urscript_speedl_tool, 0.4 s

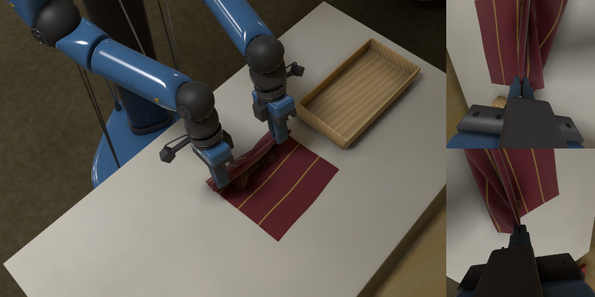R -23 847 404, 20 94 -28, 54 -35 -77, 2. L 114 849 519, 20 94 -29, -53 35 77, 7. Base. Camera 924, -2 87 50, 100 2 0

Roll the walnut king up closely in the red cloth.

speedl(in_tool([0.000, 0.028, 0.104, 0.15, 0.00, 0.00]), a=5) # right
rq_move(255) # right
speedl(in_tool([0.000, -0.053, 0.106, -0.17, 0.00, 0.00]), a=5) # left
rq_move(236) # left
set_base([0.000, 0.000, 0.000])
